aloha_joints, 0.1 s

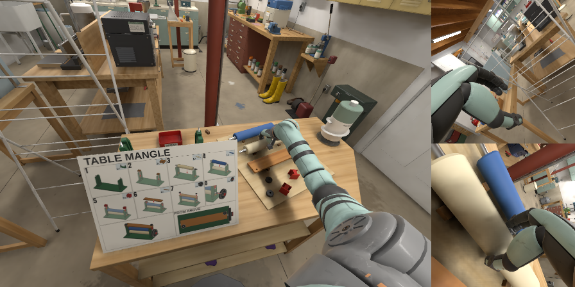R joints 19 46 16 71 54 -68 0, 505 -610 36, -2 -28 -96, 100 -7 0, 41, tips 13 13 104, 18 66 105, 3 67 105. L joints 124 116 -110 124 -127 46 -143, 496 397 362, 39 0 -92, -92 0 -39, 46, tips 12 -10 105, 17 -69 106, 3 -69 105. Torso joints 232. Base. Head -31 37. Camera 139 -45 600, 59 -42 -69, -52 -85 7
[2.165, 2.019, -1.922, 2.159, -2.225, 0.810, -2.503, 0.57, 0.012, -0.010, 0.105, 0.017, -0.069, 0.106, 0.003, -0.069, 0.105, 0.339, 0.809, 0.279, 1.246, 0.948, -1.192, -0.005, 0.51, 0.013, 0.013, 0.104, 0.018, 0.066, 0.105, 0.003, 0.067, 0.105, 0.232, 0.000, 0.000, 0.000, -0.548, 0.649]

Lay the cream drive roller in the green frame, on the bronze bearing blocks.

[2.165, 2.021, -1.922, 2.159, -2.223, 0.808, -2.506, 0.57, 0.012, -0.010, 0.105, 0.017, -0.069, 0.106, 0.003, -0.069, 0.105, 0.339, 0.826, 0.289, 1.281, 0.969, -1.241, 0.025, 0.32, 0.016, 0.052, 0.090, 0.017, 0.039, 0.097, 0.003, 0.051, 0.101, 0.232, 0.000, 0.000, 0.000, -0.547, 0.649]
